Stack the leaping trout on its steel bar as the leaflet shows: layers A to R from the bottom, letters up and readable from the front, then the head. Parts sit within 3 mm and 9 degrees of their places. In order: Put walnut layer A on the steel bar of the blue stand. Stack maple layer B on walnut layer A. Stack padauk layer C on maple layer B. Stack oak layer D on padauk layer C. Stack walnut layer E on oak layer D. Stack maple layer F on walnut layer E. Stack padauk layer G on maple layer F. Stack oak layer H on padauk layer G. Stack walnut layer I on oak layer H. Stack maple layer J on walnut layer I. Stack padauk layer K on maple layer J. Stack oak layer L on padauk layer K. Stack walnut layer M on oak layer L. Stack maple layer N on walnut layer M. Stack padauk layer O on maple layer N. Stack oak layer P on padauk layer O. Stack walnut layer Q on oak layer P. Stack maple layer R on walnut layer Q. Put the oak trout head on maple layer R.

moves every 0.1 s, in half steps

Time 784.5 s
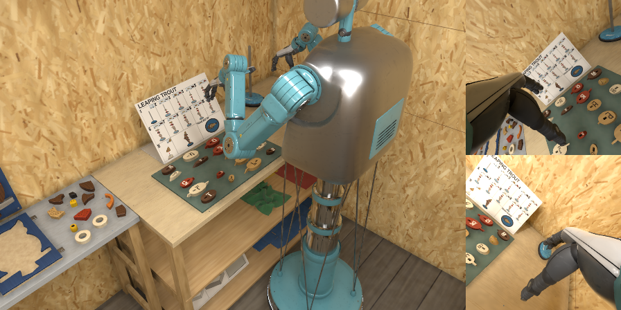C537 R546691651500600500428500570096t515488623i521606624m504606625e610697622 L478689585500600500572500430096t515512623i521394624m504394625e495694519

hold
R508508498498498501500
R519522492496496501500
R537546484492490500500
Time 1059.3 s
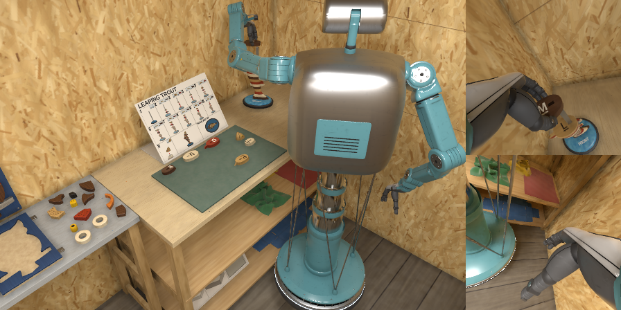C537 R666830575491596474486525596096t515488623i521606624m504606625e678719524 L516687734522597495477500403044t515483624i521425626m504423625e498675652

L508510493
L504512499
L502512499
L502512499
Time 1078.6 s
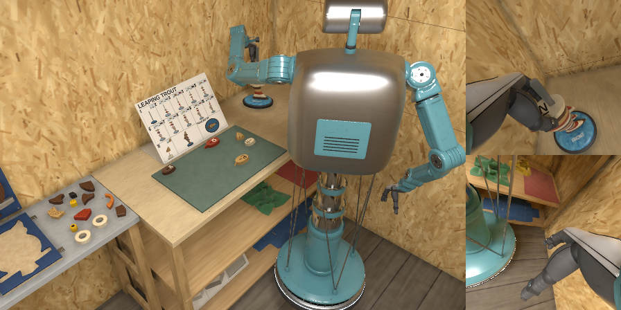C537 R666830575491596474486525596096t515488623i521606624m504606625e678719524 L517713734522597494478500403047t515487625i521425626m504424625e496688646

L484486503t500503500i500497500m500497500
L469472508t500505500i500492500m500493500
L456462507t500503500
L451462498500508500500m500495500
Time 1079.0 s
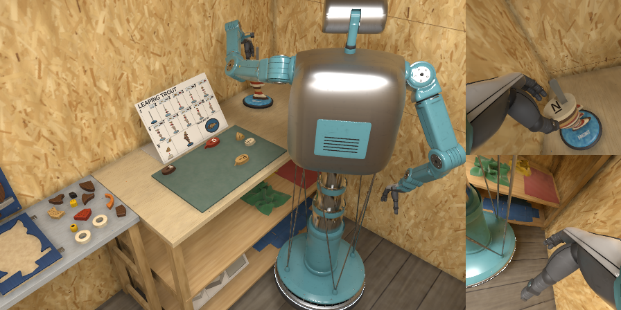C537 R666830575491596474486525596096t515488623i521606624m504606625e678719524 L510706735522597494477500403058t515491625i521417626m504417625e495684647

L450468482500518500500
L451484450500536500500
L452502419500552500500
L454516397500564500500
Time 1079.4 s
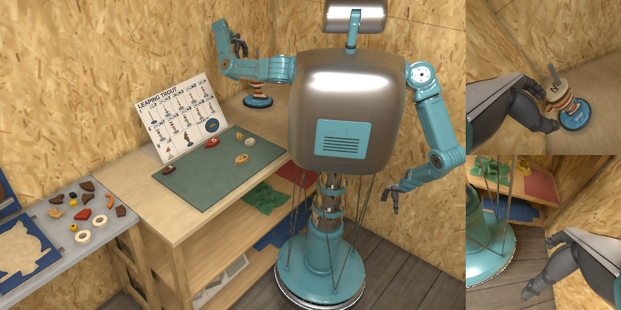C537 R666830575491596474486525596096t515488623i521606624m504606625e678719524 L499704722520597489449500414059t515491625i521416626m504416625e489681644

L455520388500570500500
L456522384500574500500
L458526385500574500500
L460540391498568501500e455492449
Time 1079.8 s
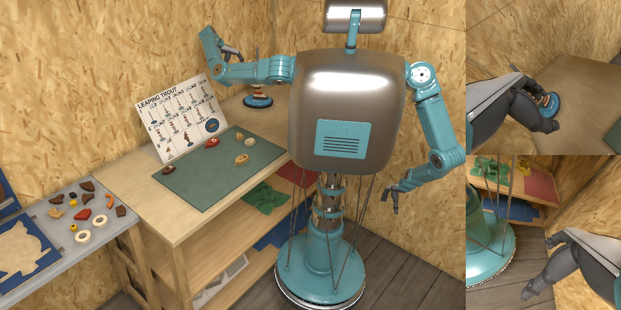C537 R666830575491596474486525596096t515488623i521606624m504606625e678719524 L491709701512598483416501446059t515491625i521416626m504416625e480683635

L462556399498564501500e454484445
L464572404498560501500e465494448
L468584409500556500500e471500454
L468590411498554501500e478504456
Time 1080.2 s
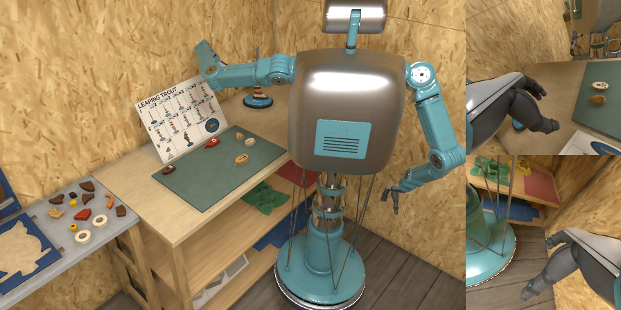C537 R666830575491596474486525596096t515488623i521606624m504606625e678719524 L482723681503598480401500487059t515491625i521416626m504416625e472681623

L469588413498554501500e484506463
L469588413499554498500
L469588413499552498500
L468582418500550500500
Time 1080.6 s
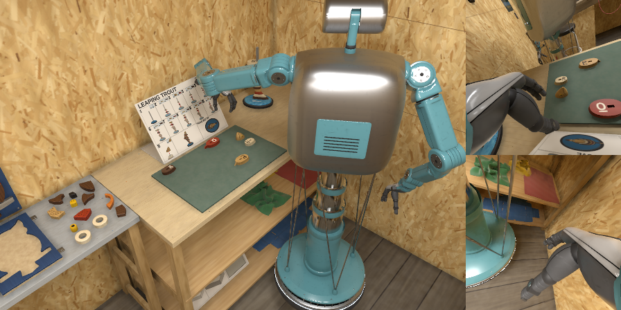C537 R666830575491596474486525596096t515488623i521606624m504606625e678719524 L474744660494598480405500530059t515491625i521416626m504416625e468682615

L470576423500548500500
L473564427500548500500
L474550430500544500500
L480534443500536500500
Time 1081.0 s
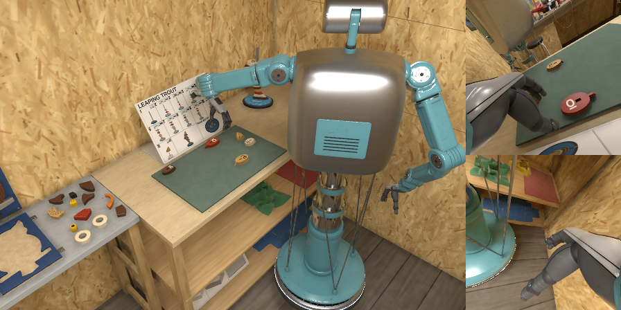C537 R666830575491596474486525596096t515488623i521606624m504606625e678719524 L469756647489598483418500557059t515491625i521416626m504416625e466682609

L486522460500526500500
L492510481
L498502494500504500500
hold
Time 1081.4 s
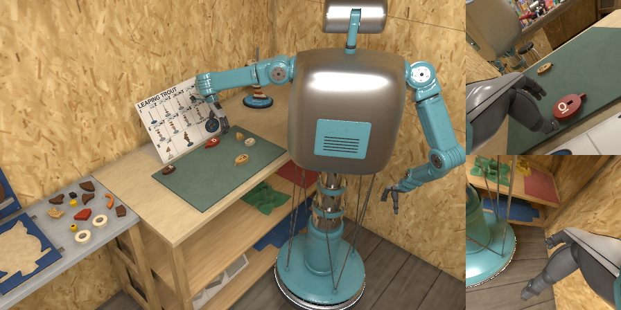C537 R666830575491596474486525596096t515488623i521606624m504606625e678719524 L467759641487598485426500567059t515491625i521416626m504416625e465680607

hold
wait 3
L496506495
L491512490
L484522482
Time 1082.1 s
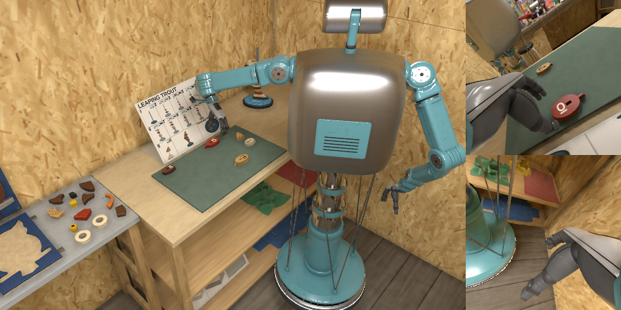C537 R666830575491596474486525596096t515488623i521606624m504606625e678719524 L466760640487598485425500567059t515491625i521416626m504416625e465680607

L480530475
L482532476501498502500
L486530483
L491528490
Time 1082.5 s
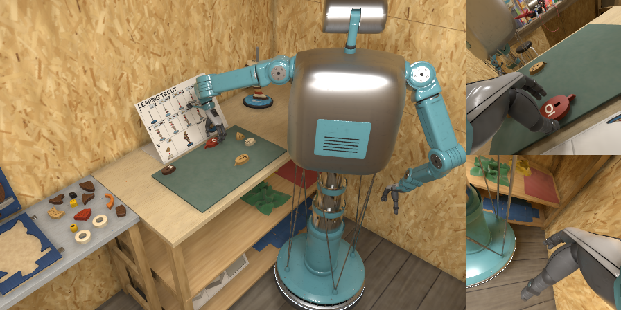C537 R666830575491596474486525596096t515488623i521606624m504606625e678719524 L462767636486598485425500566059t515491625i521416626m504416625e465682606

L494526494
L494518495
L497512497
hold
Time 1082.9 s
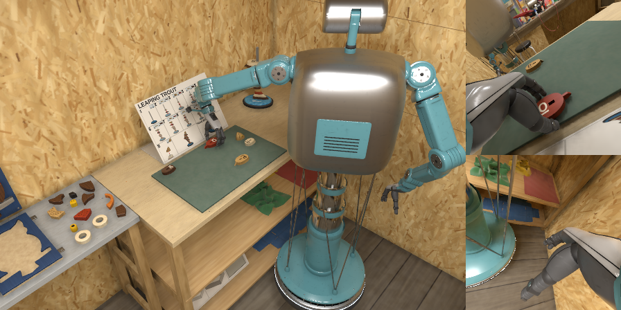C537 R666830575491596474486525596096t515488623i521606624m504606625e678719524 L461770635487598485425500566059t515491625i521416626m504416625e466685606

hold
hold
L497504499t501496500i500504500m500504501
L497500499
Lt500495500i500505500m500504501
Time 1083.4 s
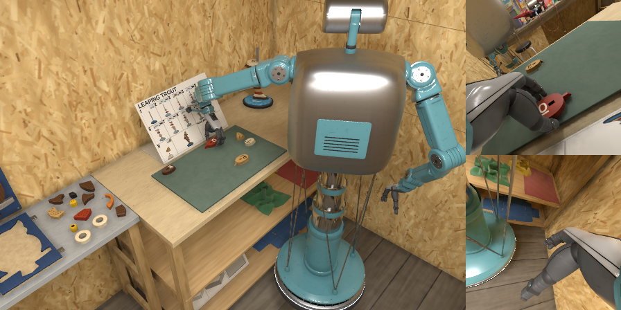C537 R666830575491596474486525596096t515488623i521606624m504606625e678719524 L461770635487598485425500566054t515488625i521419626m504418625e466685605

Lt500496500i500505500m500505501
Lt500496500i500505500m500505500
Lt500496500i500506500m500505500
Lt500496500i500506500m500505500
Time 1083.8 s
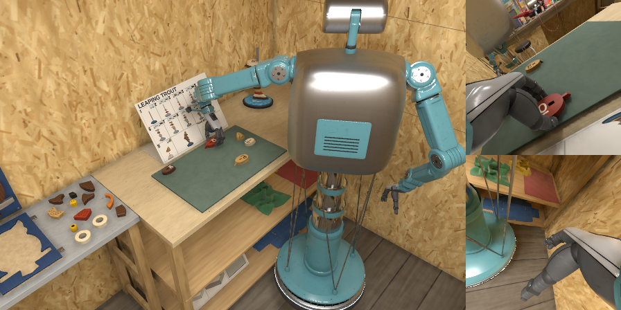C537 R666830575491596474486525596096t515488623i521606624m504606625e678719524 L461770635487598485425500566045t515484625i521425626m504422625e466685605

Lt500500499i500501500m500505500
Lm500505500
Lm500505500
Lt500497500i500503499m501500500
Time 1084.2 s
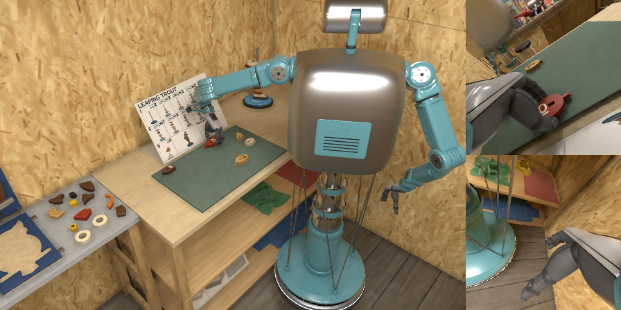C537 R666830575491596474486525596096t515488623i521606624m504606625e678719524 L461770635487598485425500566044t515485624i521425626m504426625e466685605

Lt500493500i500506499m500501500
Lt500492499
L500500500
L500490500t501493499i500505499m500502499
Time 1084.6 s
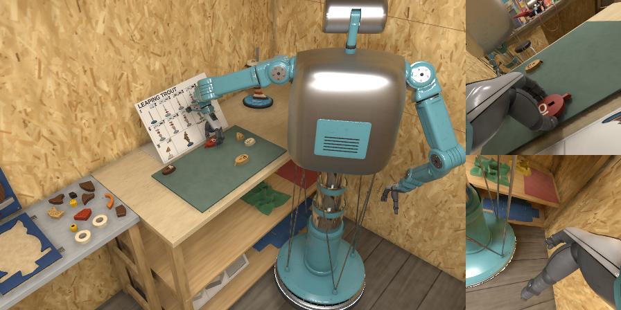C537 R666830575491596474486525596096t515488623i521606624m504606625e678719524 L461770635487598485425500566042t515484624i521427625m504426625e466685605

L500476500
L500454500
L500438500e481426506
L500446500e486426517
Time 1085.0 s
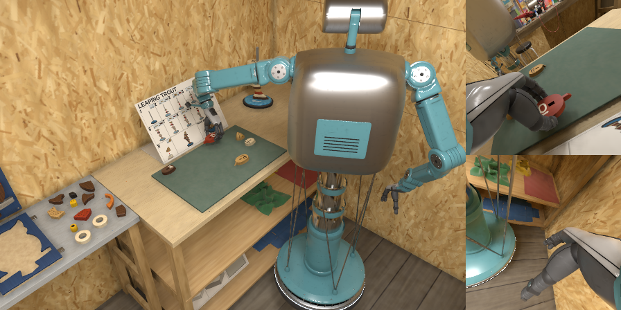C537 R666830575491596474486525596096t515488623i521606624m504606625e678719524 L461761635486598485425499566042t515483624i521427625m504426625e463675605

L501464502
L500482500
hold
hold
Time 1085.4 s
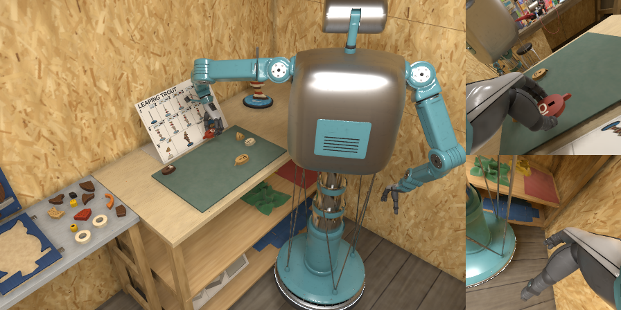C537 R666830575491596474486525596096t515488623i521606624m504606625e678719524 L461757635486598485425499566042t515484624i521427625m504426625e462667608

hold
L507488515499492498500
L514474531500482500500
L524452557500466500500
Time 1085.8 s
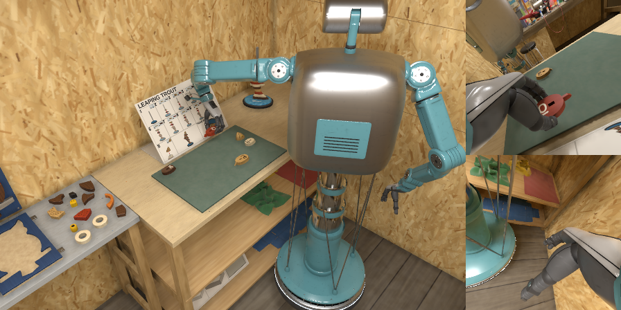C537 R666830575491596474486525596096t515488623i521606624m504606625e678719524 L462754638488598484421500561042t515484624i521427625m504426625e463668608

L534434577500452500500
L540424590500444500500
L542422594500440500500
L542422596500440500500
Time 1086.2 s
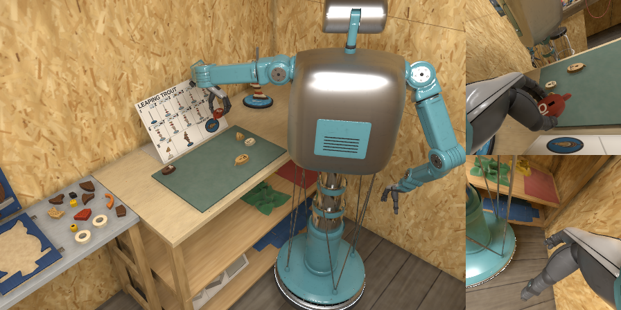C537 R666830575491596474486525596096t515488623i521606624m504606625e678719524 L471738656494598481404500526042t515484624i521427625m504426625e464672610

L542420596499440498500
L542420596499440498500
L540420596500438500500
L540420596500438500500
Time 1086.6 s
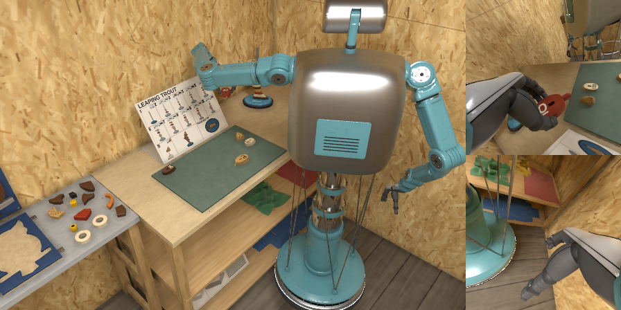C537 R666830575491596474486525596096t515488623i521606624m504606625e678719524 L480721676504598480402500482042t515484624i521427625m504426625e467676617

L542420594502440499500
L542420596502440499500
L542420596500440500500
L542420596501438502500
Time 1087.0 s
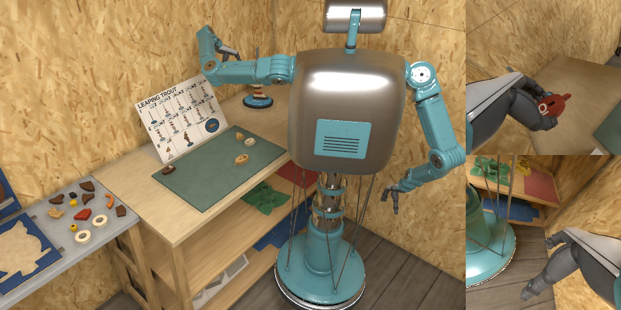C537 R666830575491596474486525596096t515488623i521606624m504606625e678719524 L490704696512598483419500442042t515484624i521427625m504426625e472676626

L544420595503438501500
L543426593503442501500
L542436594502446499500
L541456592502454499500
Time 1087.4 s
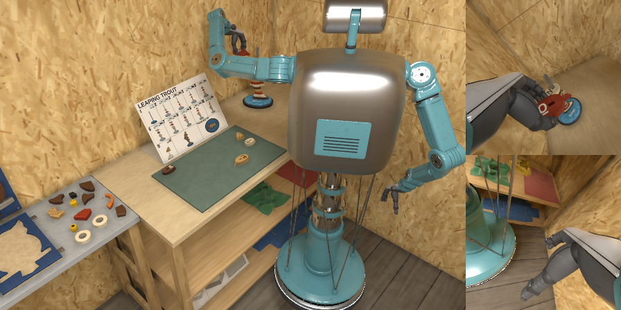C537 R666830575491596474486525596096t515488623i521606624m504606625e678719524 L499688717518598489450500413042t515484624i521427625m504426625e480672639

L540478590503462501500
L539494584503468501500
L534504577501474502500
L527506559501482502500
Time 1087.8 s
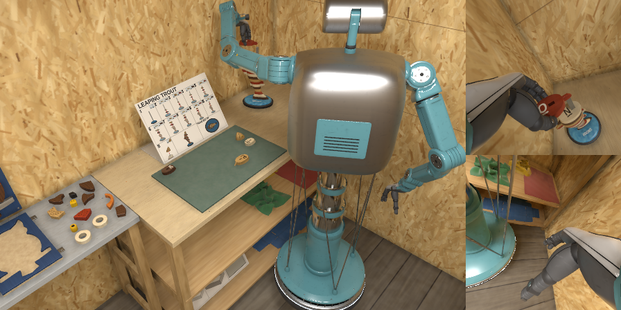C537 R666830575491596474486525596096t515488623i521606624m504606625e678719524 L507684733520598494470500404042t515484624i521427625m504426625e493667650

L516506539503490503500
L506506519
L500504506501498502500
hold
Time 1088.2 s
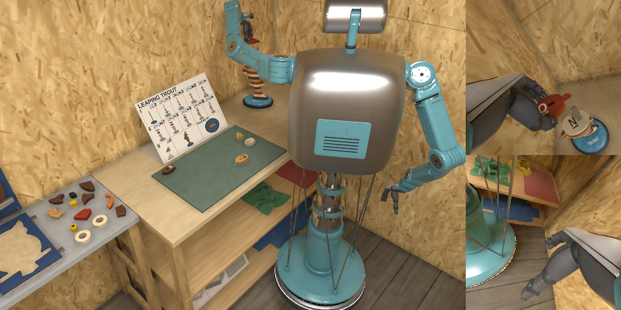C537 R666830575491596474486525596096t515488623i521606624m504606625e678719524 L510685740519598496477500403042t515484624i521427625m504426625e497665653

hold
hold
hold
hold
L506502494
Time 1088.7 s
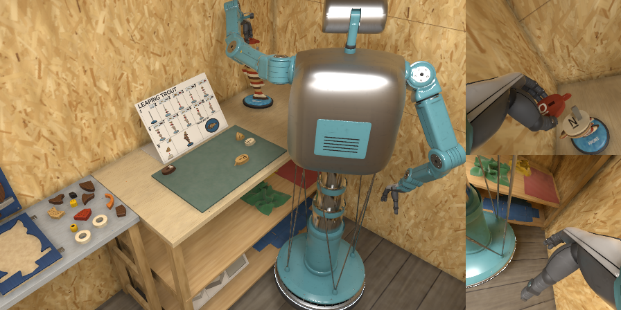C537 R666830575491596474486525596096t515488623i521606624m504606625e678719524 L510685740519598496477500403042t515484624i521427625m504426625e497666653

L515502489
L522504483
L525504480500498500500
L523506480
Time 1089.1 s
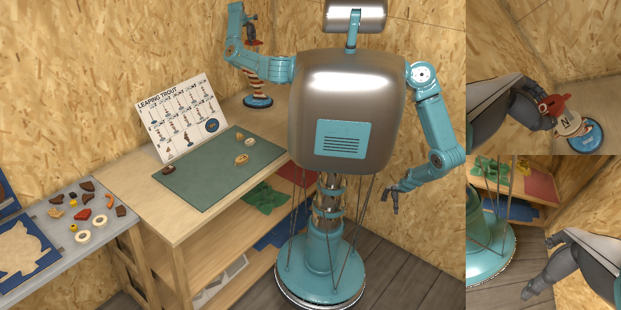C537 R666830575491596474486525596096t515488623i521606624m504606625e678719524 L515686736519598496478500402042t515484624i521427625m504426625e494670651

L520506483
L513508488
L508510493
L505512496499500498500e492504494
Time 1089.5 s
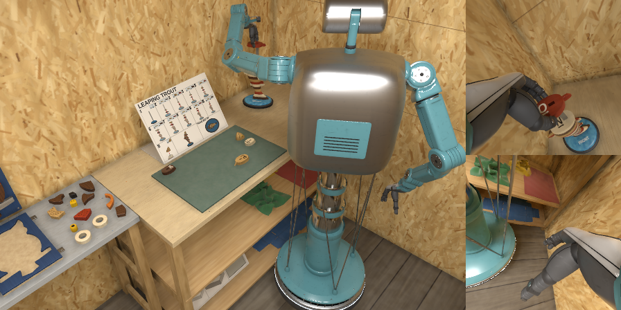C537 R666830575491596474486525596096t515488623i521606624m504606625e678719524 L517688734519598496478500402042t515484624i521427625m504426625e492673649

L502512499
L500512500
L500512500
L500508500
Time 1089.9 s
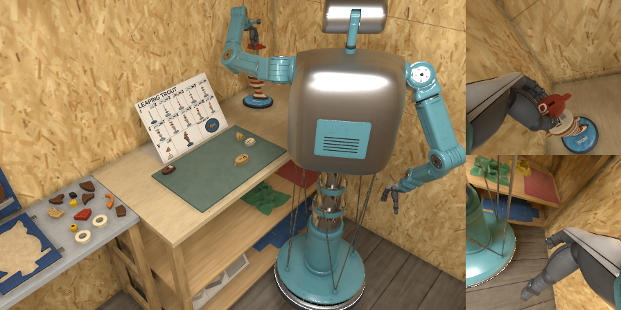C537 R666829575491596474486525596096t515488623i521606624m504606625e678719524 L518690734520598496478500402042t515484624i521427625m504426625e491674648

hold
hold
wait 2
L500506500
L500514500
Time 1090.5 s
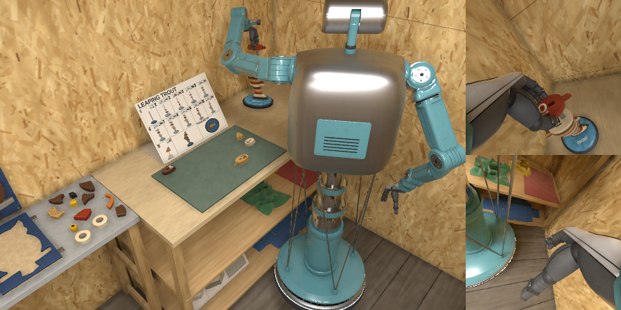C537 R666830575491596474486525596096t515488623i521606624m504606625e678719524 L518692734520598496478500402042t515484624i521427625m504426625e491674648

L500526500t502493499m500502500
L500538500
L500552500
L500562500
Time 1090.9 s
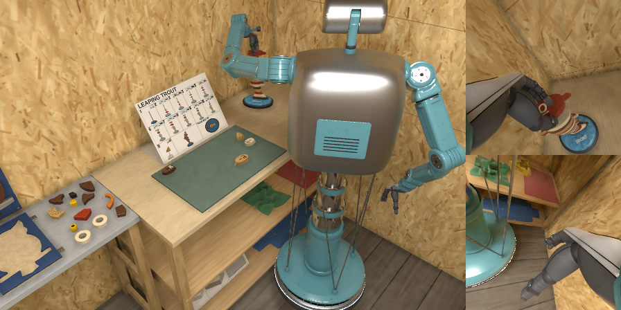C537 R666830575491596474486525596096t515488623i521606624m504606625e678719524 L517701734520598496478500402042t516484624i521427625m504426625e491678646

L500556500
L500542500
L500526500
L500514500
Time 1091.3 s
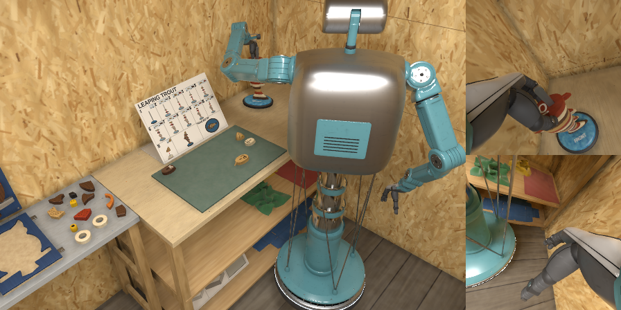C537 R666830575491596474486525596096t515488623i521606624m504606625e678719524 L517709734520598496478500402042t516484624i521427625m504426625e490682645

hold
Lt500493500
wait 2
Lt500496500i500503500m500501500
Lt500500499i500500501m500500501
L500502500t500501500i500499500m500499500
Lt500502500i500499500m500498500
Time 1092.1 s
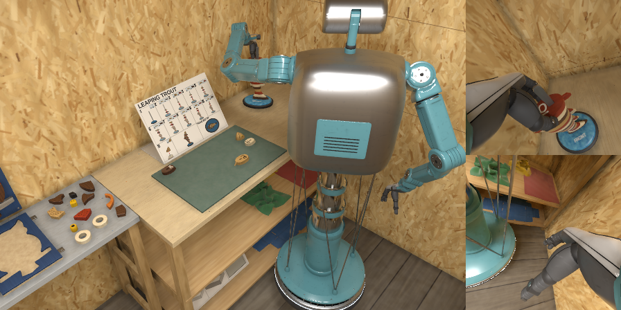C537 R666830575491596474486525596096t515488623i521606624m504606625e678719524 L517709734520598496478500402045t516486624i521425626m504425625e490682644

L500500500t500502500i500498499m500497499
Lt500503500i500497500m500497500
Lt500504500i500493500m500494500
Lt499503500
Lt499501500m500496500e509512501
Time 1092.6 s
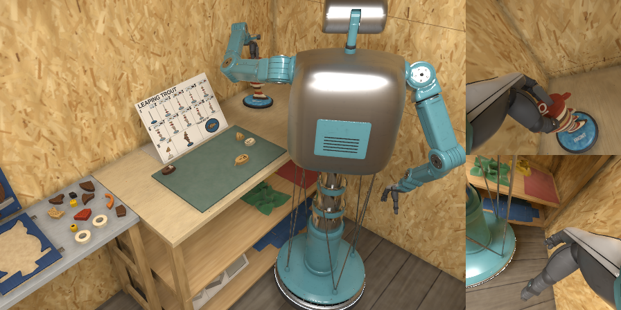C537 R666830575491596474486525596096t515488623i521606624m504606625e678719524 L517709734520598496478500402055t516489624i522419626m504419625e490682644

Li500498500e518522505
Le525526505
Le527526506
Le525522507
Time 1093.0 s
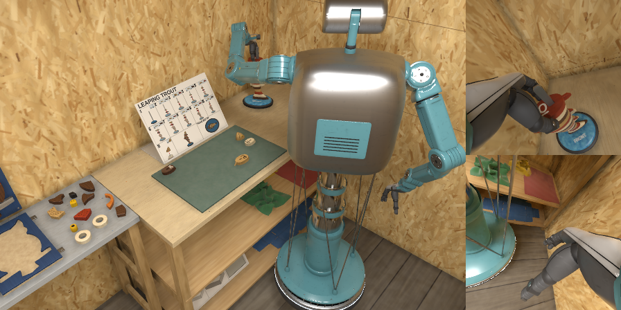C537 R666830575491596474486525596096t515488623i521606624m504606625e678719524 L517709734520598496478501402056t515489624i522418626m504418625e495687646

hold
hold
hold
L492492500
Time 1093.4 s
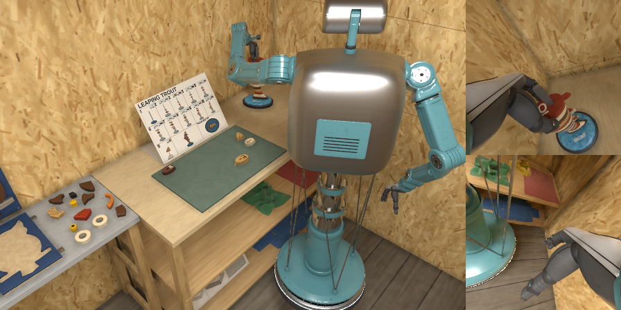C537 R666830575491596474486525596096t515488623i521606624m504606625e678719524 L517709734520598496478500402056t515489624i522418626m504418625e497688646

L484484503
L471472507
L458464507
L455462497500506500500
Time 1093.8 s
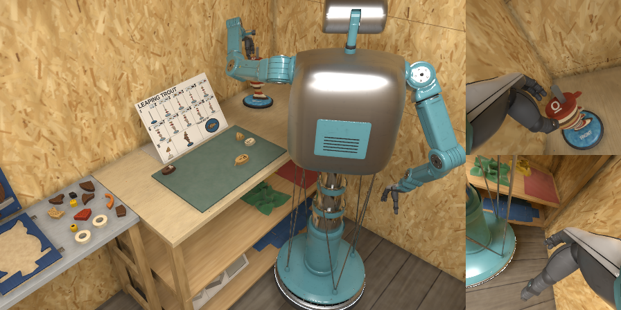C537 R666830575491596474486525596096t515488623i521606624m504606625e678719524 L511704735520598496478500402056t515489624i522418626m504418625e496684648

L460468479501514502500
L473484446501528502500
L485500412501542502500
L493512389501550504500
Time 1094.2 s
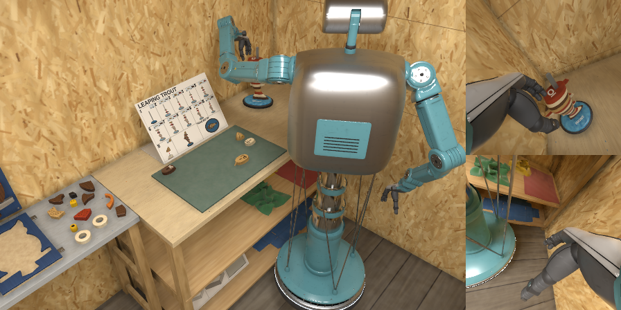C537 R666830575491596474486525596096t515488623i521606624m504606625e678719524 L505700721517598493456501410056t515489624i522417626m504418625e489684642

L498516377501556504500
L498518373501560502500
L500518372501560502500
L501520374501558502500
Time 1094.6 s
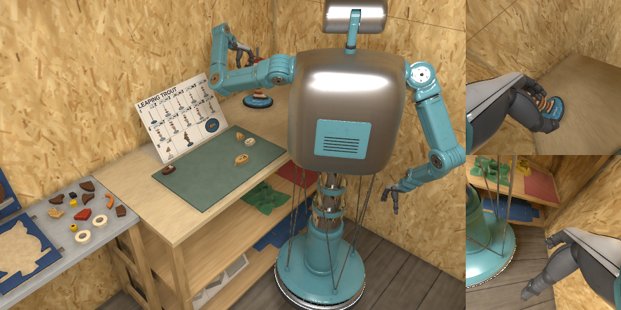C537 R666830575491596474486525596096t515488623i521606624m504606625e678719524 L504703698511599490426501433056t515489624i522417626m504418625e477689626

L499522375501558502500e459504421
L498534379500556500500e462498418
L500548385500554500500e471504419
L502564391500550500500e482512420
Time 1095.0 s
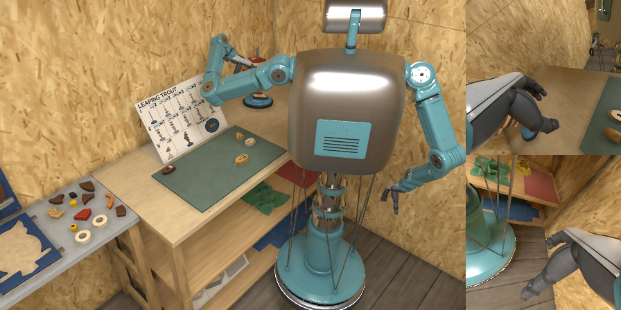C537 R666830575491596474486525596096t515488623i521606624m504606625e678719524 L503712670504599489404501472056t515489624i522417626m504418625e470691609

L501574395500548500500e488514420
L500578398500548500500e492510421
L500580398500546500500e495506422
L500580398500546500500e497502423
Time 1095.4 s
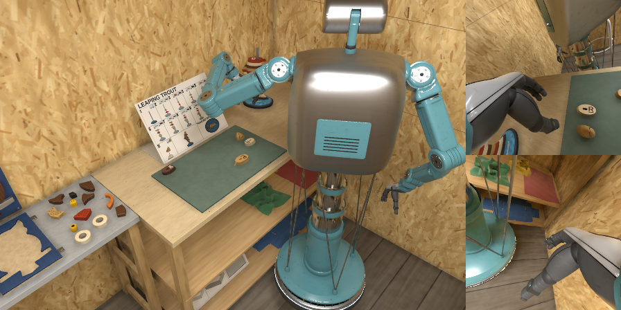C537 R666830575491596474486525596096t515488623i521606624m504606625e678719524 L503729648500599490400500505056t515489624i522417626m504418625e468694592

L498578398502546499500e498494427
L498578398502546499500e503494430
L498578398502546499500e509500434
L500574404502544499500e514506437
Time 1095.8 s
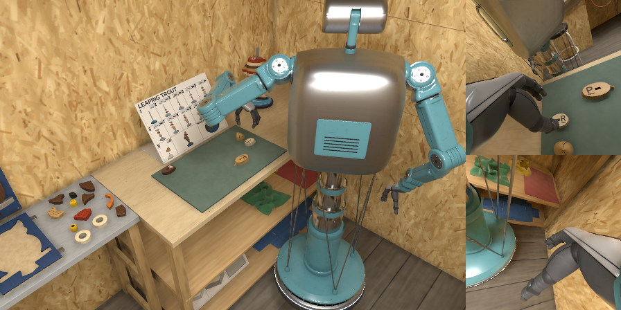C537 R666830575491596474486525596096t515488623i521606624m504606625e678719524 L502744629497600492406500535056t515489624i522417626m504418625e469693576

L499566410502542499500
L499558416500542500500
L499548423500542500500
L500534439500534500500
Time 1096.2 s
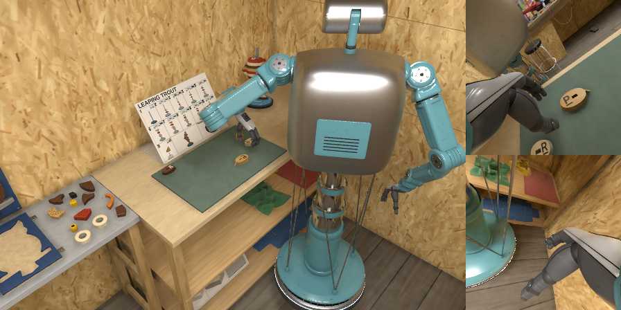C537 R666830575491596474486525596096t515488623i521606624m504606625e678719524 L502757609496600495424500564056t515489624i522417626m504418625e471693566

L500522458498524501500
L500510479498512501500
L498504494500504500500
hold
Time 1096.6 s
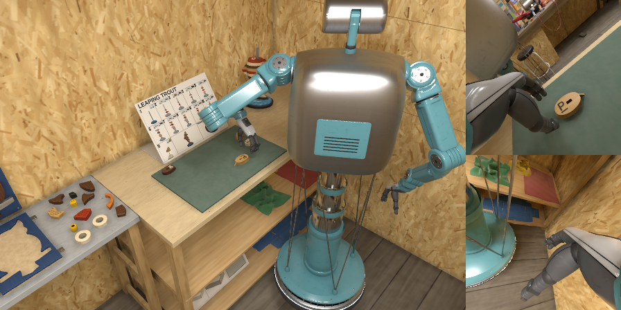C537 R666830575491596474486525596096t515488623i521606624m504606625e678719524 L502759605495600495429500571056t515489624i522417626m504418625e471692564

hold
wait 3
L497504497
L491512490
L484522482
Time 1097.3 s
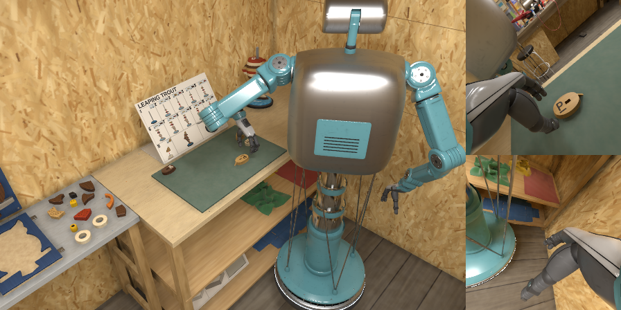C537 R666830575491596474486525596096t515488623i521606624m504606625e678719524 L501761604495600495429500570056t515489624i522417626m504418625e471692563

L480528477500502500500
L481530479
L485530484
L490528488
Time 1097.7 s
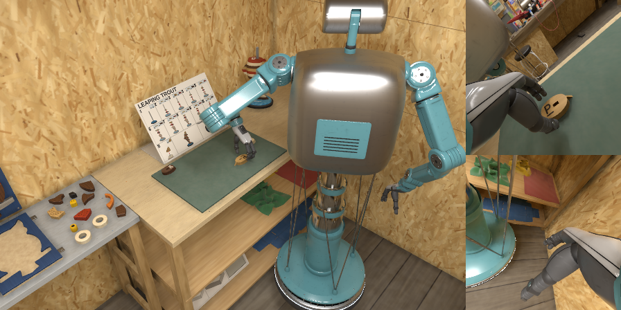C537 R666830575491596474486525596096t515488623i521606624m504606625e678719524 L497767600495600495429500571056t515489624i522417626m504418625e473691560

L493524492
L496518495
L497512499
L498506501
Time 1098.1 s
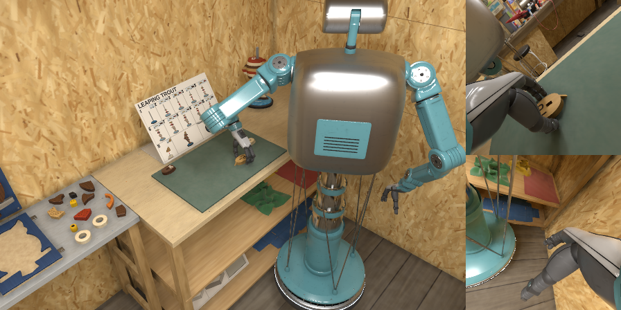C537 R666830575491596474486525596096t515488623i521606624m504606625e678719524 L496771599495600495429500571056t515489624i522417626m504418624e473692560

hold
Lm500499501
hold
Lt500497500i500503500m500502501
L498502501t500495500i500505500m500504501
L498500501
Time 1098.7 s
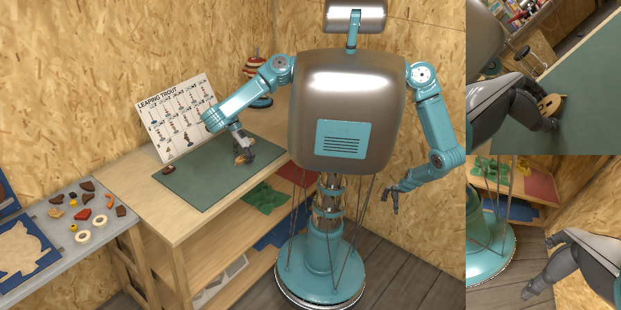C537 R666830575491596474486525596096t515488623i521606624m504606625e678719524 L496770599496600495429501571051t515486624i522421626m504419625e473692560

L498500501t500495500i500505500m500505500
Lt500496500i500505500m500505500
Lt500496500i500506500m500505500
Lt500496500i500506500m500505500
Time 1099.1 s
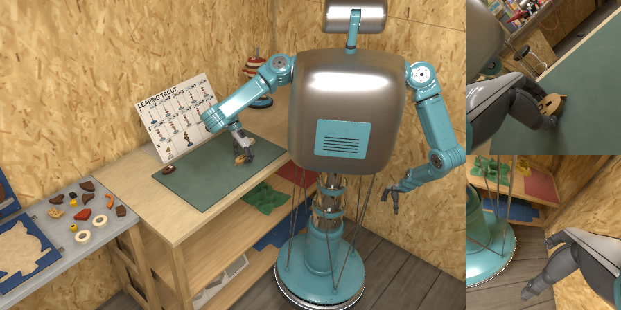C537 R666830575491596474486525596096t515488623i521606624m504606625e678719524 L496770599495600495429500571042t515482624i522426626m504424625e473692560

Lt500501500i500501500m500505500
Lm500505500e517522488
Lm500505500e537544478
Lt500496500i499503499m500499500e547552477
